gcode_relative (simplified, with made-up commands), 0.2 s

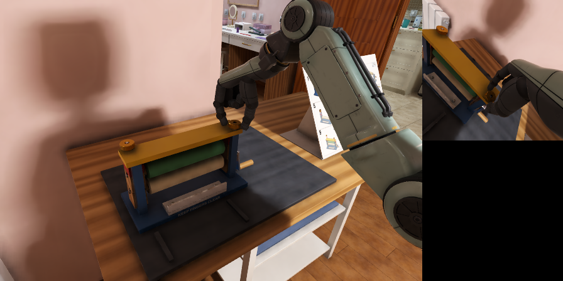R 656 26 196, 0 0 -100, 97 25 0, 17, tips 12 31 149, 30 80 150, 8 54 83, -13 51 75. Base. Camera 219 388 474, 71 -48 -51, -55 -84 2

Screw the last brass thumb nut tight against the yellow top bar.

G91 G1 X0.0 Y0.0 Z0.0 A0.0 B0.0 C0.0 S3.6
M100 (thumb) -1.6 5.6 0.3
M100 (index) 3.2 -5.2 -0.8
